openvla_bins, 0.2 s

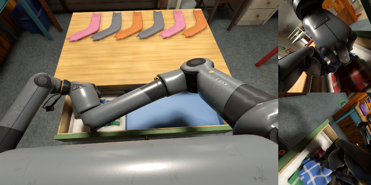R -205 101 594, 29 23 93, -95 18 25, 0, tips 16 36 125, 24 50 125, 6 52 125, -14 43 56. L -204 32 630, 30 35 89, -95 18 25, 0, tips 16 -36 124, 24 -50 125, 6 -48 125, -14 -43 56. Base. Head -3 63. Camera 661, 0 -45 -89

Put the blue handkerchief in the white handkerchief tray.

122 130 132 128 128 128 0 128 128 128 128 128 128 128 128 128 128 128 128 123 130 132 128 128 128 0 128 128 128 128 128 128 128 128 128 128 128 128 128 128 128 128 128
